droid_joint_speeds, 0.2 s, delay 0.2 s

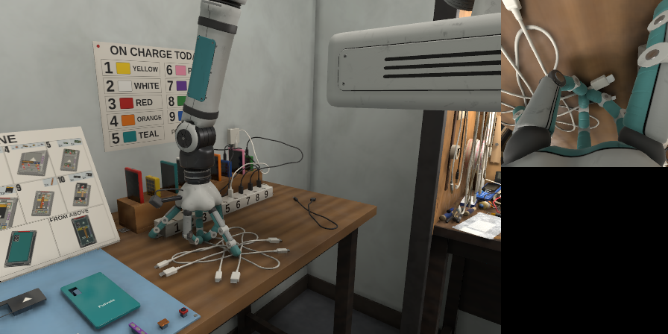R joints -11 66 97 0 17 84, 547 96 1, 0 0 -100, 30 -96 0, 2, tips 0 -7 133, 113 -37 129, 7 8 133, -6 6 134, -113 -37 129. Torso joints 850. Base. Camera -31 560 354, 65 -72 -23, -74 -67 -1

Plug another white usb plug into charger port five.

[0.00, 0.00, -0.01, 0.00, 0.00, 0.00, 1.00, 0.000, 0.007, -0.015, -0.012, 0.005, 0.007, -0.020, -0.019, -0.013, 0.007, -0.001, -0.010, 0.005, 0.003, 0.010, 0.000, 0.000, 0.000, 0.00]
